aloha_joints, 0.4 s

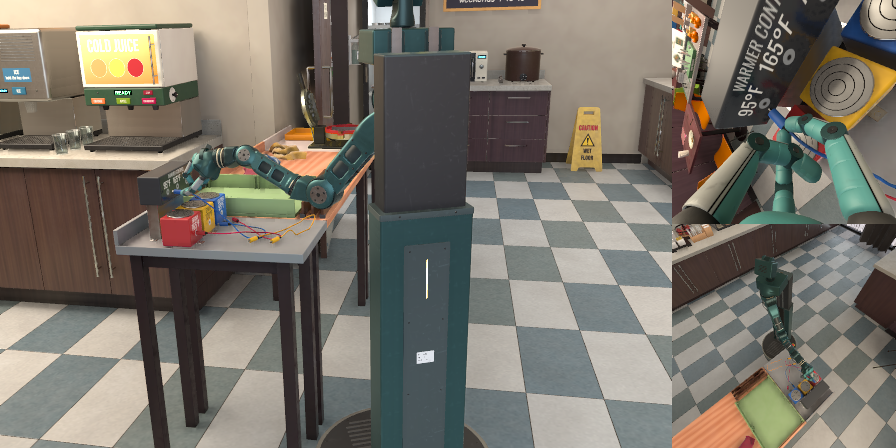R joints -54 32 84 23 -32 159, 443 570 159, 30 66 -69, -28 -63 -72, 16, tips 0 29 104, 9 5 150, -9 5 150. Torso joints 657. Base. Camera -1538 507 645, 93 -20 -30, -21 -98 -2
[-0.938, 0.566, 1.463, 0.400, -0.559, 2.782, 0.11, 0.000, 0.029, 0.104, 0.009, 0.005, 0.150, -0.009, 0.005, 0.150, 0.657, 0.000, 0.000, 0.000]

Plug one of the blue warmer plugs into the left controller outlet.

[-0.938, 0.629, 1.417, 0.367, -0.653, 2.817, 0.01, 0.000, 0.028, 0.104, 0.000, 0.000, 0.145, 0.000, 0.000, 0.144, 0.657, 0.000, 0.000, 0.000]
